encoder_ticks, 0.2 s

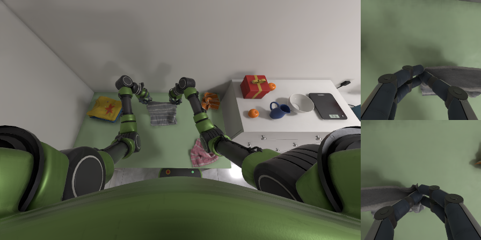R joints -20 24 78 35 -82 110, 606 34 926, 11 0 -99, -1 -100 0, 0, tips 0 -7 146, 12 4 147, -12 5 147. L joints 12 21 84 41 -103 86, 609 254 931, 13 1 -99, 0 -100 -1, 0, tips 0 6 145, 12 -4 146, -12 -4 147. Torso joints 699. Base. Head 0 64. Camera 97 1 1683, 43 0 -90, 0 -100 0
1818,2324,2934,2450,1115,3295,0,0,-7,146,12,4,147,-12,5,147,2179,2282,3007,2518,876,3027,0,0,6,145,12,-4,146,-12,-4,147,699,0,0,2048,2049,2778

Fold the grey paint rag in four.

1827,2359,2838,2461,1151,3258,0,0,10,137,12,-9,140,-12,-8,141,2175,2318,2904,2509,915,2998,0,0,-9,137,12,7,141,-12,7,141,699,0,0,2048,2050,2778
